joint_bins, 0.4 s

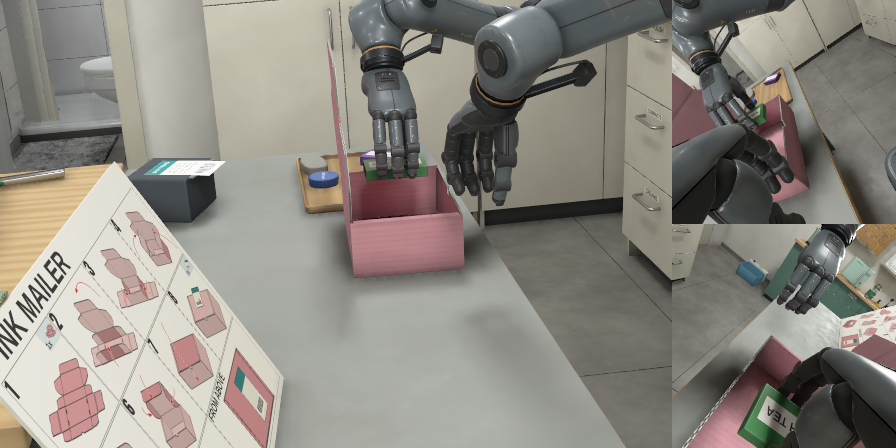R joints 16 27 -31 113 60 -82 -44, 453 -44 893, 1 1 -100, -2 100 1, 48, tips 17 15 124, 27 79 125, 6 80 124, -16 81 121. L joints 16 89 -49 142 74 -34 -19, 359 170 917, 0 0 -100, -28 96 0, 31, tips 17 -23 124, 26 -71 124, 6 -71 124, -15 -71 121. Torso joints 726. Base. Camera 555 1355 1321, 0 -94 -35, -100 3 -7

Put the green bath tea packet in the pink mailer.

123 125 119 105 123 148 109 89 128 128 128 128 128 128 128 128 128 128 128 128 128 128 128 128 128 128 128 83 128 128 128 128 128 128 128 128 128 128 128 128 128 128 128 128
